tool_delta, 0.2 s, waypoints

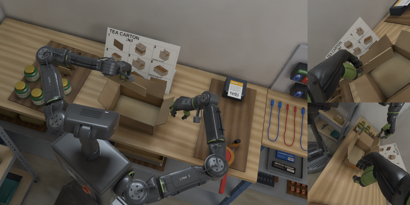R 215 1340 745, 0 100 0, -92 0 38, 30, tips 15 24 124, 21 69 125, 4 69 125, -12 70 121, -28 72 109. L -53 1312 931, -1 100 0, -49 0 -87, 0, tips 16 -39 124, 24 -52 125, 6 -52 125, -10 -42 56, -22 -41 51. Base. Camera 1582, 6 85 52, 100 -7 0

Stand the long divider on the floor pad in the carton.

R500500500t500500500i500500501m500499500 L552508500500500502500t502487496i498506497m499507496r500500500l500500500 B500500500
